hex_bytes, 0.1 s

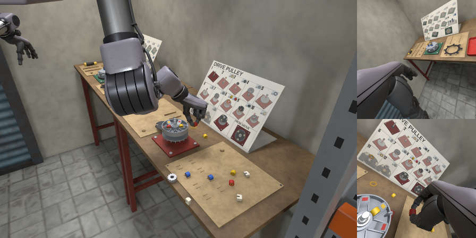R 67 461 772, 8 100 -5, 92 -6 38, 2, tips 15 34 124, 21 57 125, 5 45 63, -12 43 56, -28 40 50. L -776 334 1184, 0 100 0, -6 0 -100, 96, tips 15 12 123, 26 -105 124, 5 -106 125, -16 -106 122, -40 -102 103. Base. Camera 594, 0 50 87, 100 0 0

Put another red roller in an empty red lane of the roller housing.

89C76284382B881842FFF800800800800800800800800800800800800800800800800800800800800800000800800800800800800800800800800800800800800800800800800
